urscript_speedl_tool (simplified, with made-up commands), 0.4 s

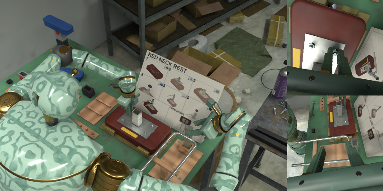R 172 1037 826, -63 67 39, 54 1 84, 47. L -90 1225 1085, 1 100 0, 57 -1 82, 12. Base. Camera 1298, -1 72 70, 100 2 0

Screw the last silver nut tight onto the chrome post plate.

right: speedl(in_tool([0.000, 0.000, 0.000, 0.00, 0.00, 0.00]), a=5)
right: rq_move(147)
left: speedl(in_tool([-0.001, -0.001, -0.002, 0.01, 0.01, 2.09]), a=5)
left: rq_move(254)
set_base([0.000, 0.000, 0.000])
